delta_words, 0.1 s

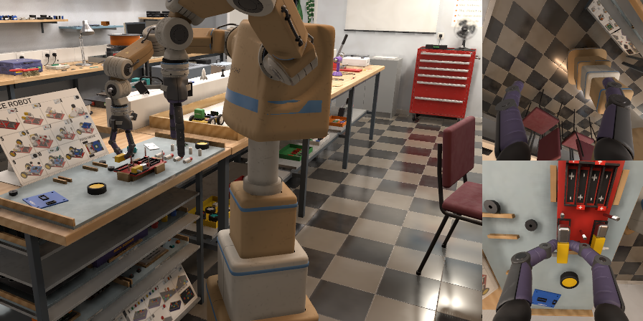R -411 502 1544, 0 100 0, 89 0 -45, 12, tips 0 -14 145, 0 15 146. L -140 289 995, 0 100 0, -24 0 97, 126, tips 0 75 146, 0 -74 147. Base. Camera 588, 0 32 95, 100 -2 0

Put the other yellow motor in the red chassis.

R left 1 down 5 tipright 4 close 12t500521489i500468482 L right 0 tipaway 0 B500500500
